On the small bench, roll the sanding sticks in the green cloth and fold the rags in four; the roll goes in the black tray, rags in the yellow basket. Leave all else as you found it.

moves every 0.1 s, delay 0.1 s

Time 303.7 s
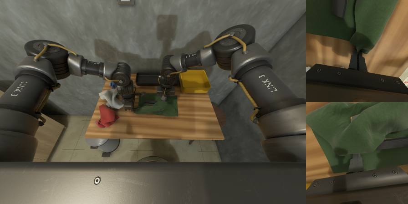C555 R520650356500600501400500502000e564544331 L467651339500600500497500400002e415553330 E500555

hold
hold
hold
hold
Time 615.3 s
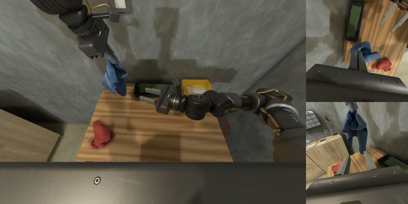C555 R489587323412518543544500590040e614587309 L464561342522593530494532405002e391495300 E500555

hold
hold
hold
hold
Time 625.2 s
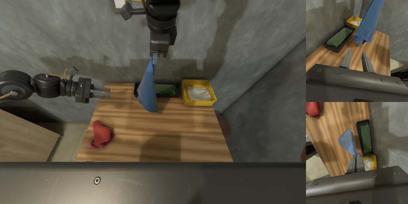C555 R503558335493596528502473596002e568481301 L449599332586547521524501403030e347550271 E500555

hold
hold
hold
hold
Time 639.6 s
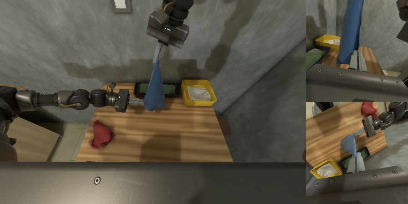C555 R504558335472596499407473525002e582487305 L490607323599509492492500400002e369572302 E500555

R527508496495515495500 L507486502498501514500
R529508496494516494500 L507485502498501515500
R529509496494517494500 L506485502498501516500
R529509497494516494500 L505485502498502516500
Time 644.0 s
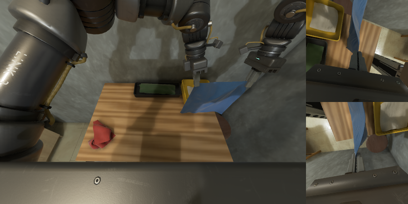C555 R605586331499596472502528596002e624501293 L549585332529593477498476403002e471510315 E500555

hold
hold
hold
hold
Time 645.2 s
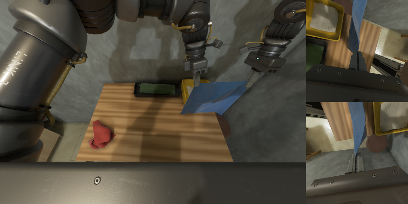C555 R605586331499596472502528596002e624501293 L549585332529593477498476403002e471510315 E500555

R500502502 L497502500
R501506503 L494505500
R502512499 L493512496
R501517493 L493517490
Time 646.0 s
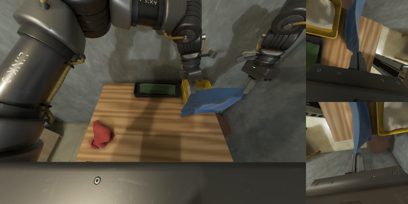C555 R606594327499596472502528596002e629506291 L547593327529593477498476403002e467513319 E500555

R499519478e514510491 L499520479
R498520478e513509491 L499520480
R499520478 L499520479
R499519478 L499519479
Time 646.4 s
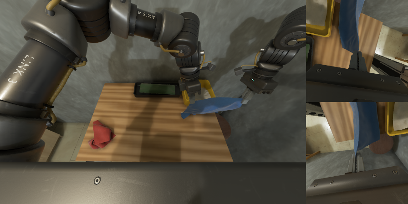C555 R605602318499596472502528596002e634510288 L546601318529593477498476403002e466517321 E500555

R500519478 L499519479
R499519478 L500520479
R499519478 L500520479
R499520479e514522493 L499520479
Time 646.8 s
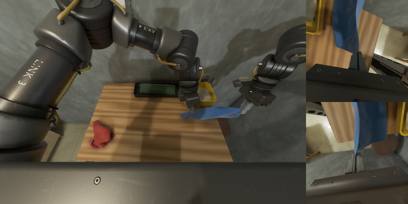C555 R605610309499596472502528596002e639515285 L546609310529593477498477403002e466522322 E500555

R500522482498500500500 L499521483499500500500
R500523488496500500500 L500523489498500500500
R500521501493500500500 L500522501496500500500e503516503
R499519513491500500500 L499519513495500500500
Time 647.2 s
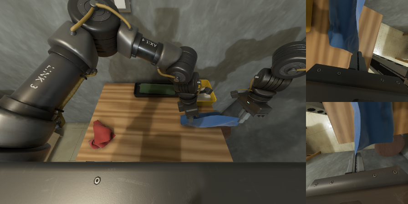C555 R605618302499595470502530595002e643523284 L546618304529593476498475403002e468528324 E500555

R499517521490500500500 L499516521495500500500
R499516522491500500500 L500516522495500500500
R501516522493500500500 L500517522496500500500
R501517520495500500500 L500518520497500500500
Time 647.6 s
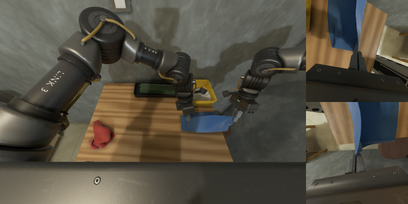C555 R605626308499591458502542591002e635527296 L546625310529591469498469405002e469534325 E500555

R501520519497500500500 L500520519
R500521518498500500500e487521518 L500521519
R500520516 L500520516
R500518513 L501517514
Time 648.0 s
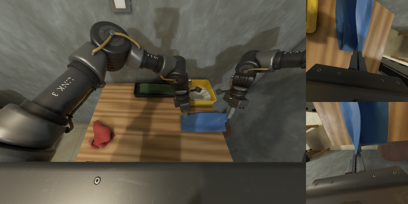C555 R605634317499588453502547588002e627535307 L546634319529590467498466406002e471543325 E500555

R500513510 L501513509
R500508506 L500508506
L499504503
R500501500
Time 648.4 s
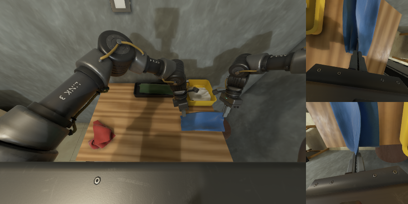C555 R605639321499588453501547588002e625538309 L547639322529590467498466406002e472546325 E500555

hold
hold
R500501501501501501500 L500501502499500500500
R500503503503501502500 L500502504
R500505505505502504500 L500505506498499499500
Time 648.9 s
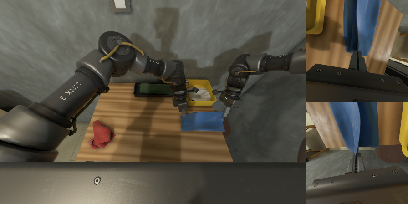C555 R605639321498588453502547588002e625538309 L546639323529590467498466406002e472546325 E500555

R500506507507502506500e516508487 L500506508498499499500
R500507508507503506500e517510486 L499507509497499499500
R500507508507503506500e516511486 L500507509497500499500
R499508508507503506500e517512485 L500508509497500499500
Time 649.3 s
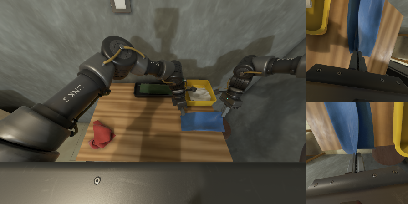C555 R606642324491592461501540592002e630541305 L546641326530589464498463407002e473549325 E500555

R500508509508503506500e515511485 L500508510498500499500
R500511509506502504500e510513491 L500511509498499499500
R500513509504501503500e503514497 L500512509
R500511507e501513501 L499511507
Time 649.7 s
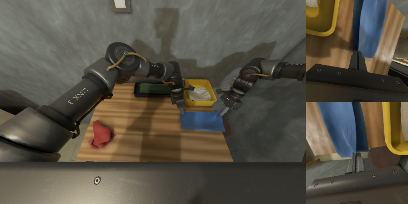C555 R605645327483594470502531595002e636545300 L546645329531587461498460408002e474554324 E500555

R500508505501500500510 L499507505500500500510
R500502502
R499499501500500500512 L500499500500500500512
R500495501 L500496501
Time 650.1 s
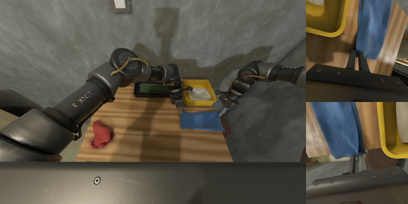C555 R606649329482594471502530596016e635548300 L546648331532587461498460409016e476557323 E500555

R500492503 L500492503
R502485505501500501500 L498483506
R504479505502499502524 L494473508501501499514
R507481503506496504500 L484466506504503498500
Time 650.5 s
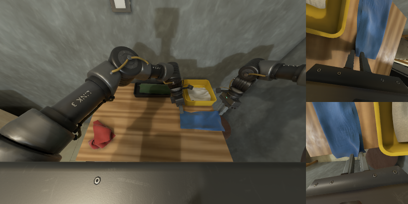C555 R606645331481594472501529596023e636546299 L546643333532587461498460409023e474552324 E500555

R508487500510493507500 L475464501507504497500
R509494497513491510500 L468465496508505497500e456458512
R509498496513491510500 L465468495509506496500e456460508
R509500496513490510500 L461475495509506496500e452466506
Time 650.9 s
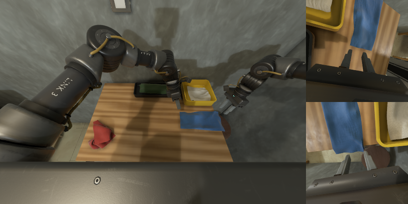C555 R609640331475595481492518598040e642544292 L538631334533588467493467406030e463541328 E500555

R508500496513490510500 L458482495508506496500e451474504
R507499496513491510500 L454488496507505497500e454478501
R507499496513491510500 L453490497507505497500
R508500496513491511500 L453491496507505497500
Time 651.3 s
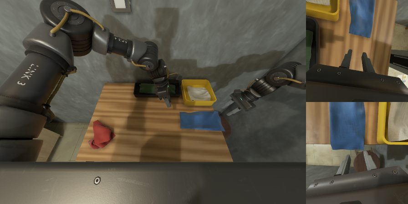C555 R612640329464593493477498597040e650546279 L522623332535590475484479404030e444529329 E500555

R508500495513491511500 L454491496507506497500
R507500495513491510500 L453492497508505497500
R506500496513491510500 L453492497508505497500e454485489
R504501497513491510500 L453492496507505497500
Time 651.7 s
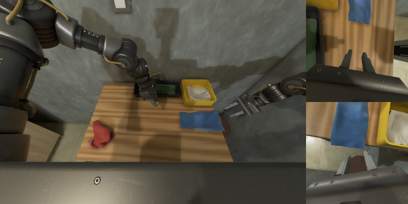C555 R616640327450586505466474590040e655550266 L501619331538591483476492403030e420521326 E500555

R504502496513491510500 L454491496507505497500
R503503496513491510500 L458493496507505497500e452500485
R502503496513491510500 L464493497506504498500e457504486
R501504496512491510500 L474496498504503499500e469504489
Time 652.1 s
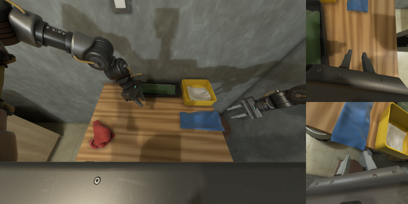C555 R617641326439578512460457581040e657552262 L485616329541590489470502405030e405519322 E500555

R500505496512490510500 L483497500e482500492
R500507496513490510500 L492499500501501500500e492499496
R500507497513491511500 Le496498498
R498507497513491511500
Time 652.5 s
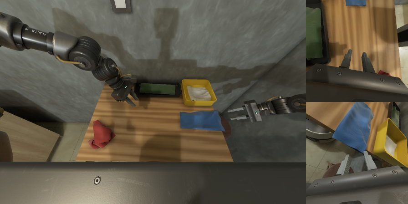C555 R617642325427566515458438566040e657555261 L477615329542590491467506406030e396520318 E500555

R497507496513491510500
R497506496513491510500
R498507496513491510500
R498507496513491510500
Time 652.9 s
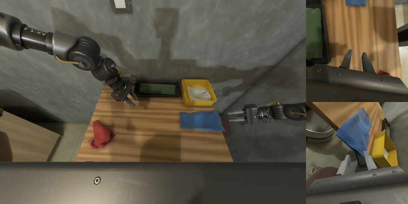C555 R616646323415550516461420546040e656561264 L477615329542590491467506406030e396520318 E500555

R498507496513491510500
R498506496513491510500
R498507495512491510500
R498507495513491510500
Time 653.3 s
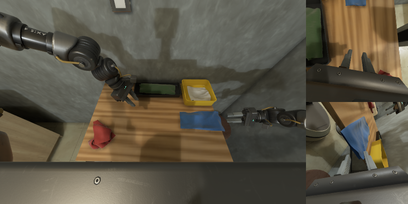C555 R616648321407536512468409526040e653570267 L477615329542590491467506406030e396520318 E500555

R498507495512491510500
R499507495512492509500
R499506496510493508500
R499504497507495506500
